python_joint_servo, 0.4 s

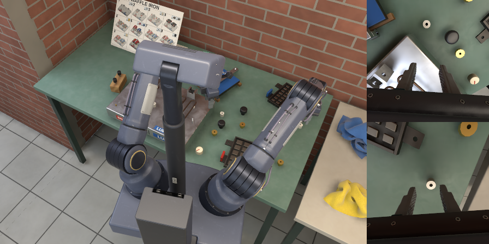R joints 20 57 -12 60 -9 55 -19, 567 -449 870, 0 0 -100, -4 -100 0, 44. L joints -23 57 5 78 -27 58 -21, 518 -16 954, 0 1 -100, -90 -44 0, 42. Torso joints 580. Base. Camera -486 -137 2096, 60 15 -79, 22 -98 -1
right.servo_j([0.346, 0.988, -0.217, 1.050, -0.160, 0.966, -0.335])
right.gripper.move(0.044)
left.servo_j([-0.396, 0.988, 0.092, 1.356, -0.471, 1.014, -0.367])
left.gripper.move(0.042)
torso.move(0.580)
base.move(0.000, 0.000, 0.000)

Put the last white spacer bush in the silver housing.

right.servo_j([0.356, 0.997, -0.217, 1.034, -0.158, 0.969, -0.341])
left.servo_j([-0.417, 1.274, 0.133, 1.029, -0.519, 1.057, -0.567])
